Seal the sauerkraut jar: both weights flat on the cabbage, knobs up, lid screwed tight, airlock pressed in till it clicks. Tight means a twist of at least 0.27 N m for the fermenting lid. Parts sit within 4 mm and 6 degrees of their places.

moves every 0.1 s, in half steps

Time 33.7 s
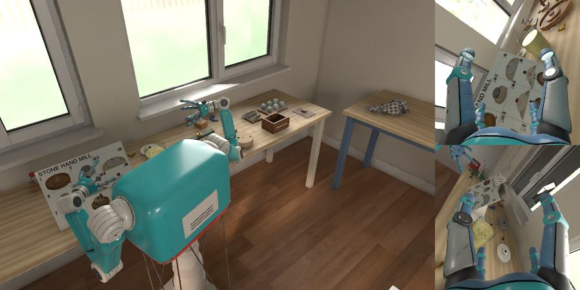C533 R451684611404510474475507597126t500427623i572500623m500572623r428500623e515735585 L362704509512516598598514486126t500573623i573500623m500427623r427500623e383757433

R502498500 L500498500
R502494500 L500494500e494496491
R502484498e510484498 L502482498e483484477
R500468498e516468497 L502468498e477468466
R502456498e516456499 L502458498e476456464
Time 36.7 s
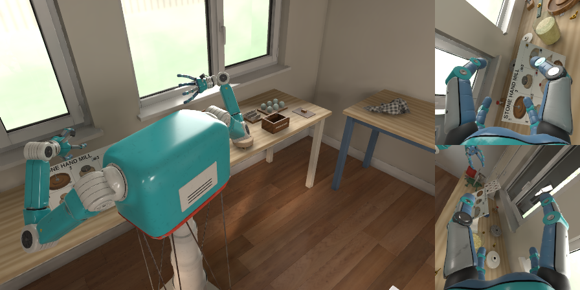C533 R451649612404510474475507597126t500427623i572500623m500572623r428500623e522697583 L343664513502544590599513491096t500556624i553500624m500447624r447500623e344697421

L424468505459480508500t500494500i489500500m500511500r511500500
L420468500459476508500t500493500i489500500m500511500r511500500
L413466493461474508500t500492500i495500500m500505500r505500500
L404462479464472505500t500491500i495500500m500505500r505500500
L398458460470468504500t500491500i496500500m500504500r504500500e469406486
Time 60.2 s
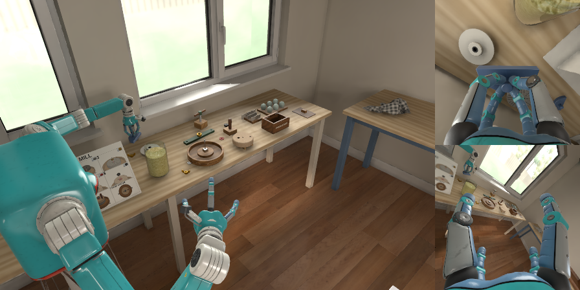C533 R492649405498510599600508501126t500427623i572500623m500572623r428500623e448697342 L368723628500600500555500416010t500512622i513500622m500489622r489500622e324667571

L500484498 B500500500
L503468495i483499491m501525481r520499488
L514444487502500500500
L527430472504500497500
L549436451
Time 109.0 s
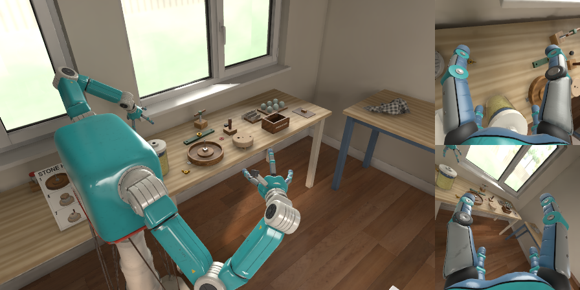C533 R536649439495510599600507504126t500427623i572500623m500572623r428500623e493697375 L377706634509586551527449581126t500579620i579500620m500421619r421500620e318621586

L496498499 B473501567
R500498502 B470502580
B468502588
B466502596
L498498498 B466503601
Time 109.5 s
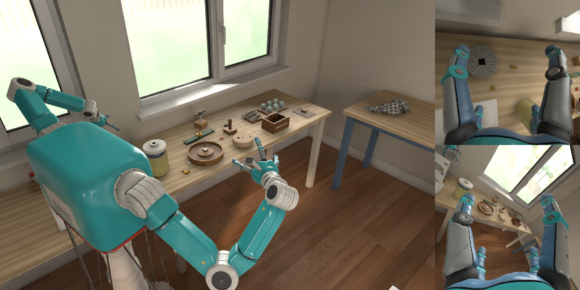C533 R528649458473510596596507526126t500427623i572500623m500572623r428500623e499697385 L329706612498586551509449586126t500579620i579500620m500421619r421500620e284620554

R500498502 L498498498 B468504600
R500498502 B470505597
B474505592
B479506582
L502498502 B484507570
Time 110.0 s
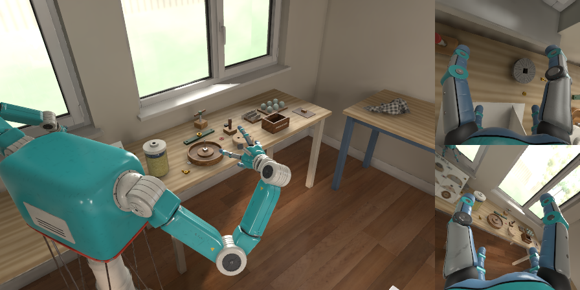C533 R516649477453510588588507547126t500427623i572500623m500572623r428500623e505697399 L288705582487586550489449585126t500579620i579500620m500421619r421500620e257619514

L503498504 B490507554
R502498500 B495508535
L503498504
R504500497
R501498496 L502498502
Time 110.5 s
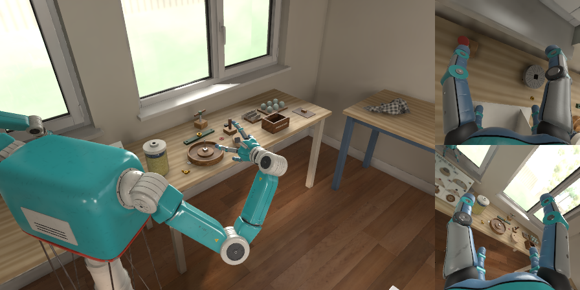C533 R512649485446510584584508553126t500427623i572500623m500572623r428500623e507697408 L277706574483586548483449584126t500579620i579500620m500421619r421500620e249620500

L502498500502500500500
hold
hold
hold
hold
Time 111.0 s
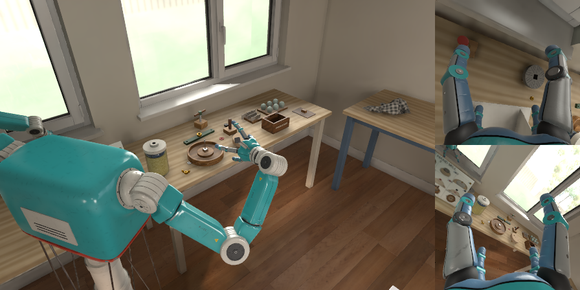C533 R512649485446510584584508553126t500427623i572500623m500572623r428500623e507697408 L277706574483585549483448584126t500579620i579500620m500421619r421500620e249621499

hold
L489506496502494498500t500497502i496500502m500502502r503500502 B500500500
L477516497503488495500t500489503i488500503m500511503r512500503
L456534493504472489500t500488503i487500503m500513503r513500503
L437550492507456482500m500512502r511500502
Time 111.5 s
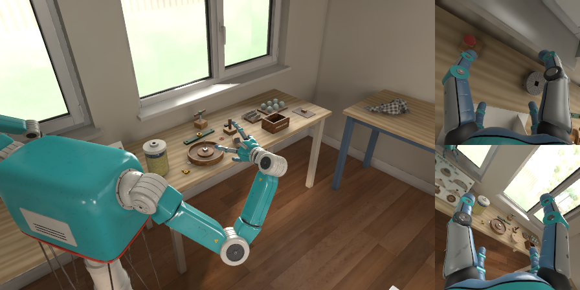C533 R512649484446510584584507553126t500427623i572500623m500572623r428500623e507697408 L270711572480585548467448579123t500568623i568500623m500432623r433500623e248621499

L423564491511438475500i488500501m500512501r512500501
L416572489515426472500i487500500m500513500r512500500
L414574487518422470500t500497500i488500500m500512500r511500500
L416576487520424469500t500491500i496500500m500505500r504500500
L424572489519434476500t500489500i495500500m500505500r504500500
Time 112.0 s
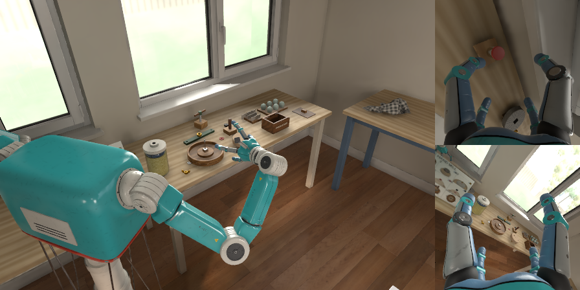C533 R512649484446510584584507553126t500427623i572500623m500572623r428500623e507697408 L248732570471585545415456529101t500560623i554500623m500446623r446500623e245632499

L435564491517446482500t500490500r504500500
L458546492512466487500t500499500i496500500m500505500
L479530496507482493500t500494500i485500499m500516499r515500499
L492512500t500497500i499500500m500501500r501500500
L498502498i499500500m500501500r502500500
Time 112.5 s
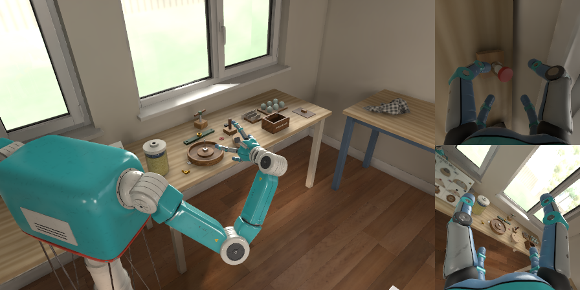C533 R512649484446510584584507553126t500427623i572500623m500572623r428500623e507697408 L240741569468584544408462506083t500552623i546500623m500455623r454500623e243643498

Lt500499500i506500500m500493500r494500500
Li504500500
L500498500t500496500i495500500m500505500r504500500
L498508502t500488500i488500500m500512500r512500500
L497520507500498500500t500488500i488500500m500512500
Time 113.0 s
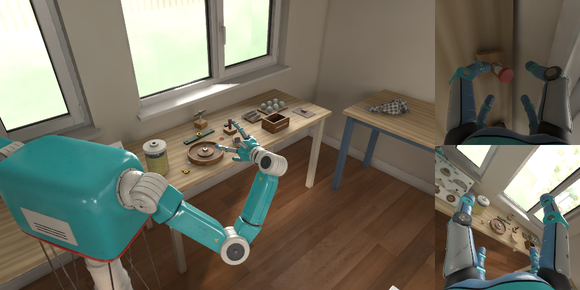C533 R512649484446510584584507553126t500427623i572500623m500572623r428500623e507697408 L239743569468584544408462506072t500544623i542500623m500458623r458500623e243644498

L496534509t500489500i495500500m500505500r505500500
L494542509t500495500i496500500m500504500r505500500
L494544509t500497499i495500499m500505499r505500499
L496540509t500492498i485500497m500514497r515500497
L495532507t500496499i496500499m500504499r504500499
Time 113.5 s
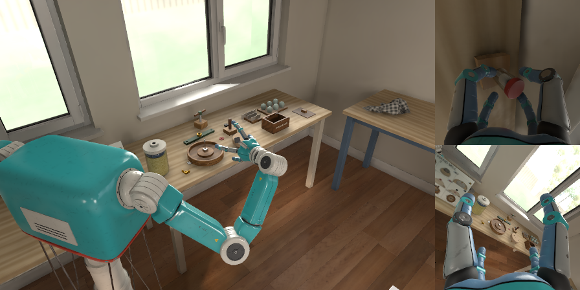C533 R512649484446510584584507553126t500427623i572500623m500572623r428500623e507697408 L238754572468584544408462505050t500533622i531500622m500470622r469500622e244656499

L496522503500500502500t500501501i502500501m500497501r498500501
L498510500t500504501
hold
Lr498500500
L500498500i501500500
Lt500496500i496500500m500504500r505500500
Lt500488500i488500500m500512500r512500500
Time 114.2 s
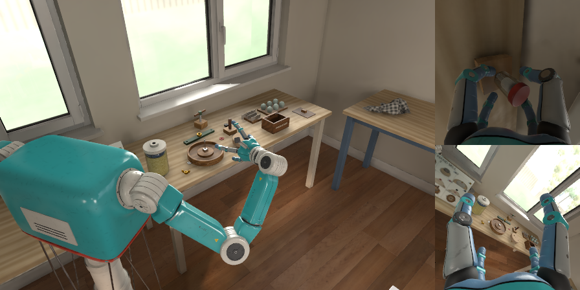C533 R512649484446510584584507553126t500427623i572500623m500572623r428500623e507697408 L238757572467584544408461505054t500534623i533500623m500466623r467500623e244660500

Lt500488500i488500500r512500500
Lt500488500i488500500m500512500r512500500
Lt500498499i497500499m500503499r503500499
Lt500494497i490500496m500509496r510500496
Lt500489495i484500492m500516493r516500492
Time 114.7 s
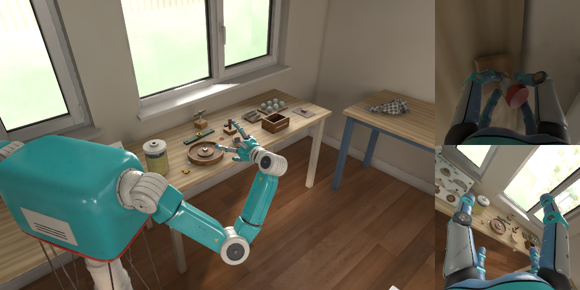C533 R512649484446510584584507553126t500427623i572500623m500572623r428500623e507697408 L238757572467584544408461505031t500522622i522500623m500477622r478500622e244660500

Lt500487495i480500491m500519492r519500491
L500496500
L500488500
L498478500m500517492
L500464500
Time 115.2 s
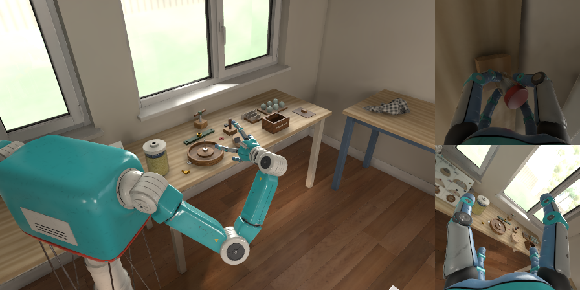C533 R512649484446510584584507553126t500427623i572500623m500572623r428500623e507697408 L238754572467584544408461505029t500521622i521500622m500478622r479500622e244658500

L506448501500502500500
L534432505498506498500
L564422511496510499500
L585420515496514499500
L593424516496516499500
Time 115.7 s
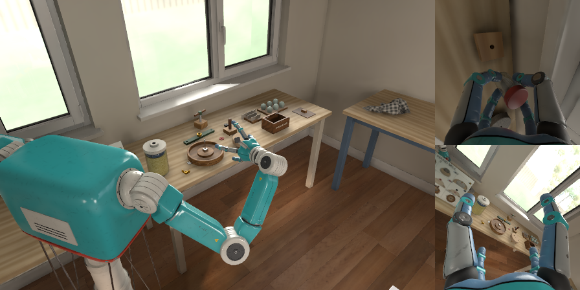C533 R512649484446510584584507553126t500427623i572500623m500572623r428500623e507697408 L252735575471585544409462514029t500521622i521500622m500479622r479500622e244644501

L597426517494518499500
L600428518493520497500
L602430518493520497500
L602432518494520499500
L602434518496522499500
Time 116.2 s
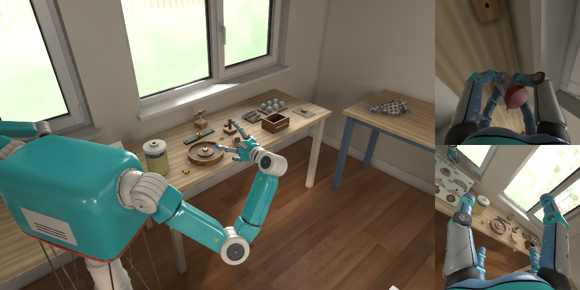C533 R512649484446510584584507553126t500427623i572500623m500572623r428500623e507697408 L280716580480588544413464533029t500521622i521500622m500479622r479500622e247640505

L602434518495524497500
L604438518495524497500
L606438519496524499500
L606440519496526499500
L608442519498526498500
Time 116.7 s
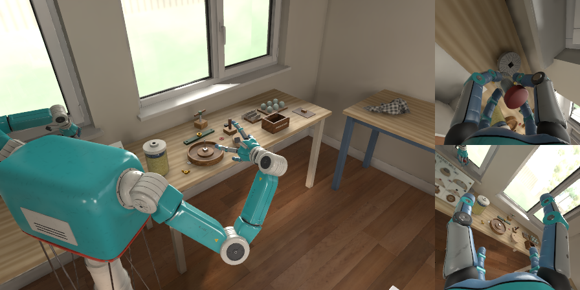C533 R512649484446510584584507553126t500427623i572500623m500572623r428500623e507697408 L309700585492590544423467554029t500521622i521500622m500479622r479500622e254648517

L608444519500526498500
L608446519499526496500
L608448519499526496500
L610450518500526498500
L612454518500526500500
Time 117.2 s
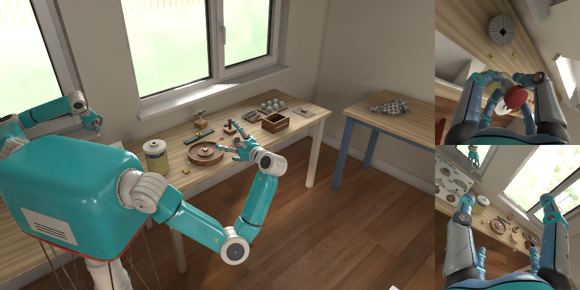C533 R512649484446510584584507553126t500427623i572500623m500572623r428500623e507697408 L339686590505590543438469572029t500521622i521500622m500479622r479500622e271653534

L612458518502524498500r516500493
L614462519502524498500
L616468519504524497500
L618476519504524497500
L618486519504522497500
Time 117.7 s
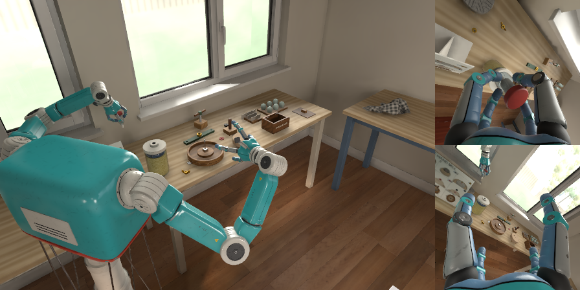C533 R512649485446510584584507553126t500427623i572500623m500572623r428500623e507697408 L372679596516589542455469584029t500521622i521500622m500479622r479500622e296653546

L617500521504522499500
L612518520506520499500
L604544518505518497500
L587570515505518497500
L557586509504516499500
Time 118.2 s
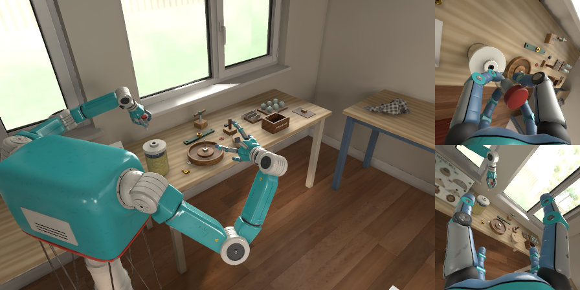C533 R512649485446510584584508553126t500427623i572500623m500572623r428500623e507697408 L399690601525588542471466589029t500521622i521500622m500479622r479500622e320656549

L529590504504512499500
L513570502504508497500
L504542499502506498500
L500518498
hold
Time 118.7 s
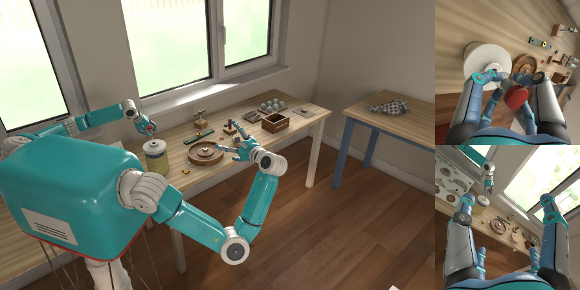C533 R512649485446510584584507553126t500427623i572500623m500572623r428500623e507697408 L402704601528587541476465590029t500521622i521500622m500479622r479500622e323664547

hold
hold
hold
L500498500
L502502500498500502500
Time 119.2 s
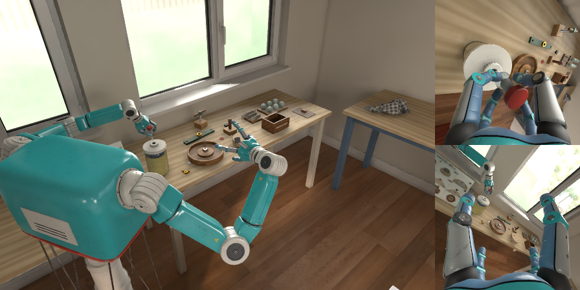C533 R512649485446510584584507553126t500427623i572500623m500572623r428500623e507697408 L402704601528587541476465590029t500521622i521500622m500479622r479500622e323664547

L505504497496500503500
L507504494496500503500
L505506497496500503500
L504506497495500503500
L504506497
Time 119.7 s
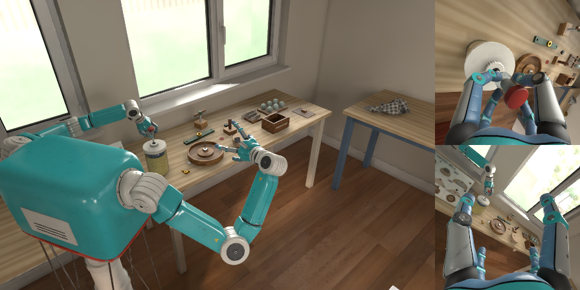C533 R512649485446510584584507553126t500427623i572500623m500572623r428500623e507697408 L404707601525589537477468592029t500521622i521500622m500479622r479500622e327664547

L504506497498500502500
L500508498
L500506500
L500508498
L500508498
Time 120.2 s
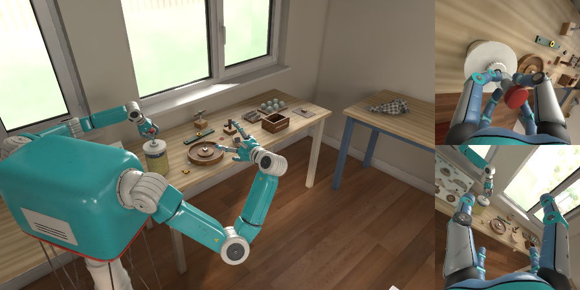C533 R512649485446510584584507553126t500427623i572500623m500572623r428500623e507697408 L404710600524590537477468592029t500521622i521500622m500478622r479500622e328665546

L500508498
L498506498
L498508498i481501491m501517492r516501494
L500508498
L500508498
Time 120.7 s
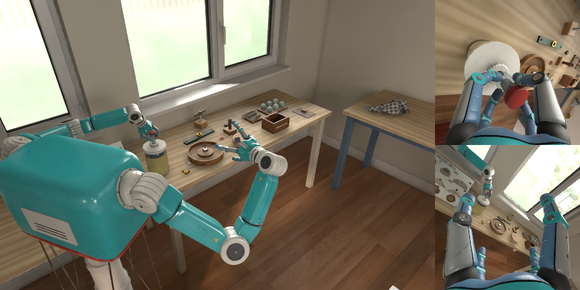C533 R512649485446510584584507553126t500427623i572500623m500572623r428500623e507697408 L404712600524590537477468592029t500521622i521500622m500479622r479500622e328666546

L500506500
L498506500
L498506498
hold
L498506500
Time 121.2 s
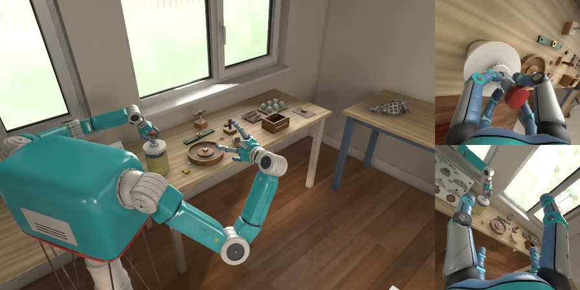C533 R512649484446510584584507553126t500427623i572500623m500572623r428500623e507697408 L404713600525589537477468592029t500521622i521500622m500479622r479500622e328667546

hold
hold
L498502500
L498498500
L498496500
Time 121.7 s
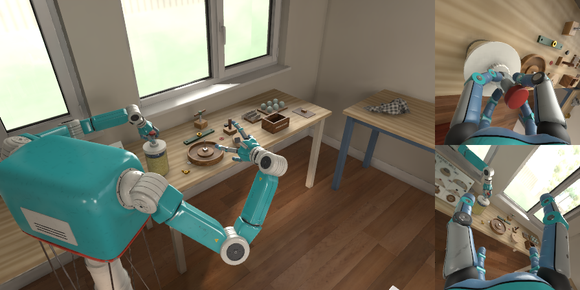C533 R512649484446510584584507553126t500427623i572500623m500572623r428500623e507697408 L404713600524590537477468592029t500521622i521500622m500479622r479500622e328667546

hold
hold
Lt500494498i490500496m501509497r508500497
Lt500501500i499500500m500501500r501500500
L498496498t500502500i501500500m500499500r499500500
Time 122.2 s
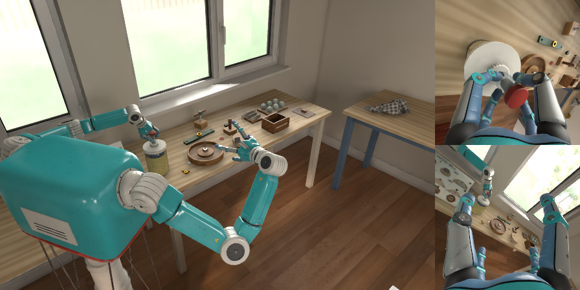C533 R512649484446510584584507553126t500427623i572500623m500572623r428500623e507697408 L404713600524590537477468592031t500522622i522500623m500477623r478500623e328667546

Lt500503500i502500500m500498500r498500500
Lt500503500i503500500m500497500r497500500
Lt500508500i508500500m500492500r491500500
Lt500512500i513500500m500487500r487500500
Lm500490500
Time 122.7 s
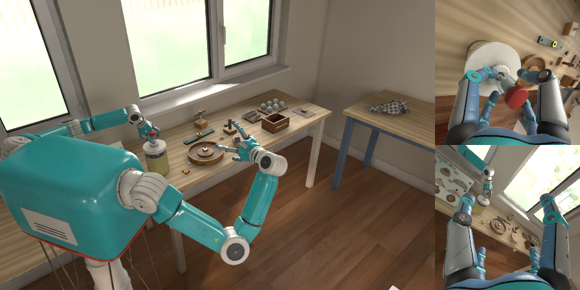C533 R512649484446510584584507553126t500427623i572500623m500572623r428500623e507697408 L404713601524590537477468592052t500533623i532500623m500468623r468500623e328667546

hold
hold
L500492498m500499500
L497482495t500501501
L494466491
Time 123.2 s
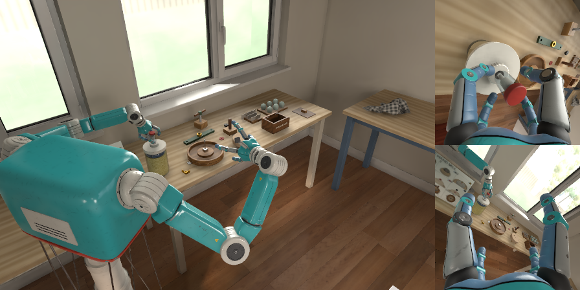C533 R512649485446510584584507553126t500427623i572500623m500572623r428500623e507697408 L404711600524590537477468592059t500536623i536500623m500464623r463500623e327666546

L491450486
L487440478
L482436471
L474434462
L468432452
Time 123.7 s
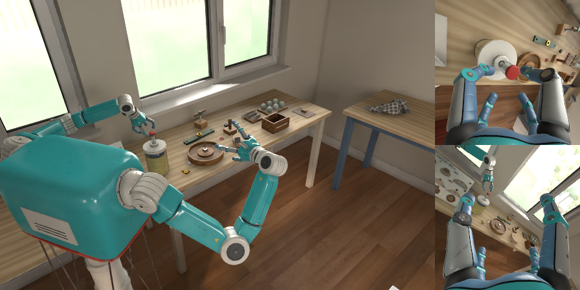C533 R512649485446510584584507553126t500427623i572500623m500572623r428500623e507697408 L399695592524589537477468592060t500537623i536500623m500464623r463500623e320661548

L467438448
L467444450
L473456459
L482470473
L491482486
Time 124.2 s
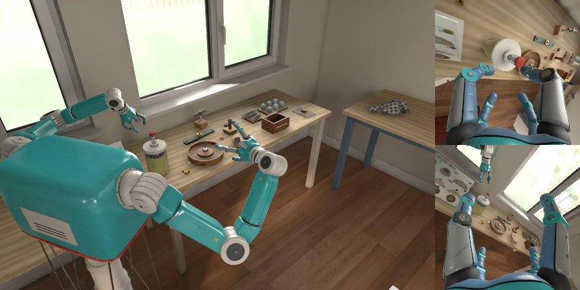C533 R512649484446510584584507553126t500427623i572500623m500572623r428500623e507697408 L392683582524589537477468592060t500537623i536500623m500464623r463500623e311656549

hold
hold
L500498498
hold
hold
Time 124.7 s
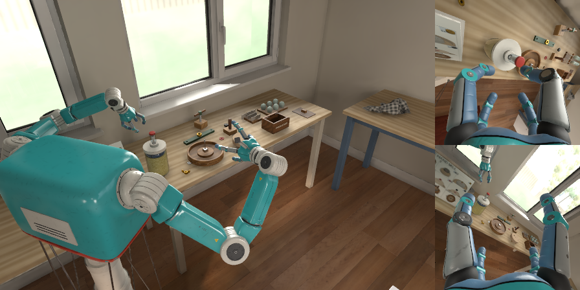C533 R512649484446510584584507553126t500427623i572500623m500572623r428500623e507697408 L392683582524590537477468592060t500537623i536500623m500464623r463500623e311656549

hold
hold
hold
hold
hold
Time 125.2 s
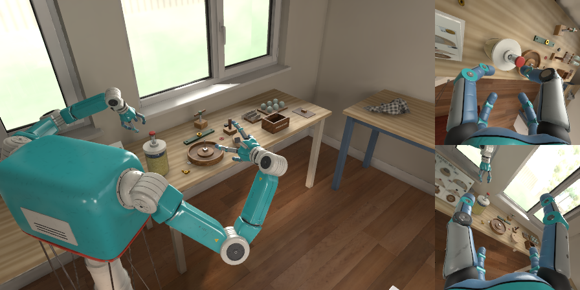C533 R512649484446510584584507553126t500427623i572500623m500572623r428500623e507697408 L392683582524590537477468592060t500537623i536500623m500464623r463500623e311656549

hold
hold
hold
hold
hold
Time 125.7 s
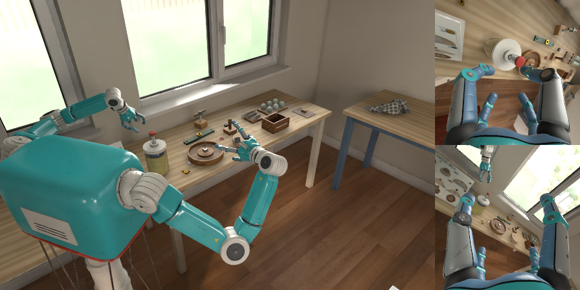C533 R512649484446510584584507553126t500427623i572500623m500572623r428500623e507697408 L392683582524590537477468592060t500537623i536500623m500464623r463500623e311656549

done
